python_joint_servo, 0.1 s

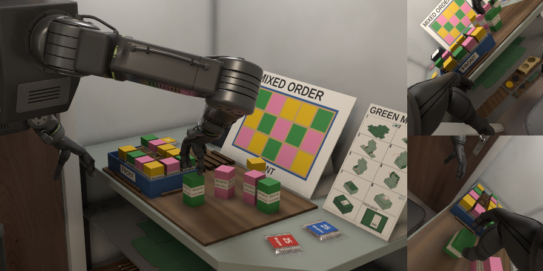R joints 75 51 -106 105 98 -35 -41, 435 -121 111, 0 0 -100, 12 99 0, 44, tips 13 11 105, 20 67 105, 5 68 105, -8 34 55, -18 33 50. L joints -45 9 -9 140 0 -62 1, 240 156 53, -8 0 -100, -98 21 8, 81, tips 13 10 103, 18 -89 104, 3 -90 105, -11 -90 102, -24 -88 86. Torso joints 798. Base. Camera -448 -1187 678, 62 72 -33, 76 -65 0
right.servo_j([1.303, 0.885, -1.846, 1.828, 1.710, -0.608, -0.720])
right.gripper.move(0.044)
right.move_thumb(0.013, 0.011, 0.105)
right.move_index(0.020, 0.067, 0.105)
right.move_middle(0.005, 0.068, 0.105)
right.move_ring(-0.008, 0.034, 0.055)
right.move_little(-0.018, 0.033, 0.050)
left.servo_j([-0.786, 0.151, -0.160, 2.447, -0.001, -1.081, 0.013])
left.gripper.move(0.081)
left.move_thumb(0.013, 0.010, 0.103)
left.move_index(0.018, -0.089, 0.104)
left.move_middle(0.003, -0.090, 0.105)
left.move_ring(-0.011, -0.090, 0.102)
left.move_little(-0.024, -0.088, 0.086)
torso.move(0.798)
base.move(0.000, 0.000, 0.000)

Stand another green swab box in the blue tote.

right.servo_j([1.294, 0.878, -1.847, 1.817, 1.708, -0.602, -0.726])
right.gripper.move(0.048)
right.move_thumb(0.013, 0.008, 0.105)
right.move_index(0.020, 0.071, 0.105)
right.move_middle(0.005, 0.071, 0.105)
right.move_ring(-0.009, 0.034, 0.055)
left.servo_j([-0.786, 0.151, -0.160, 2.447, 0.000, -1.080, 0.013])
